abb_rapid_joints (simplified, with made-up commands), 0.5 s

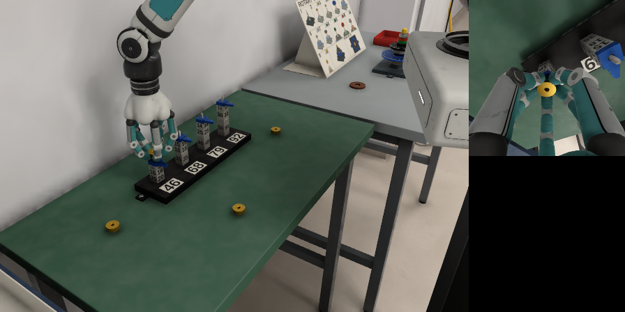R joints 1 59 80 -1 41 -162, 671 -27 100, 0 0 -100, -95 31 0, 22, tips 0 -18 147, 17 -6 146, 11 15 147, -12 16 147, -18 -6 147. Torso joints 870. Base. Camera 295 741 599, 20 -83 -53, -97 -22 -2
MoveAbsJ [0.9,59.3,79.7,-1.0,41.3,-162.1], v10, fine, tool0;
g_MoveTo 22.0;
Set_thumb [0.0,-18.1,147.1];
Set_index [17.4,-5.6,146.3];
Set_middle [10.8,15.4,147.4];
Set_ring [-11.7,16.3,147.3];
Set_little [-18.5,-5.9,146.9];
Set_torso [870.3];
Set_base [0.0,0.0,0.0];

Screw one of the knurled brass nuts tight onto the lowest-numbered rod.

MoveAbsJ [0.8,60.0,79.4,-1.5,40.8,-150.5], v20, fine, tool0;
g_MoveTo 7.1;
Set_thumb [0.0,-4.1,139.7];
Set_index [1.3,-2.0,137.2];
Set_middle [-0.2,-1.6,136.4];
Set_ring [-2.2,-1.1,136.3];
Set_little [-1.1,1.6,136.8];
Set_base [0.0,-0.1,0.0];
